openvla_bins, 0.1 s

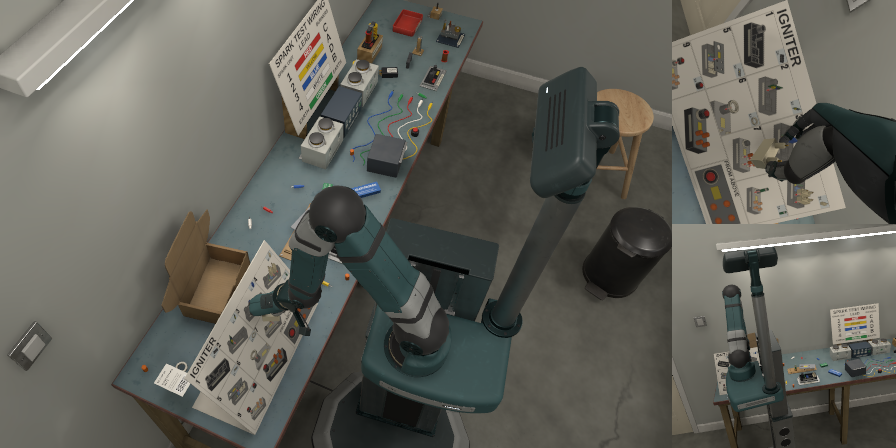R -171 225 1538, 6 26 96, -100 5 4, 19, tips 15 24 124, 15 72 126, 6 44 64. Base. Camera 1614, 0 -57 -82

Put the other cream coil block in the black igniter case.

128 128 128 128 128 128 10 128 128 128 128 128 128 128 128 128 114 128 122
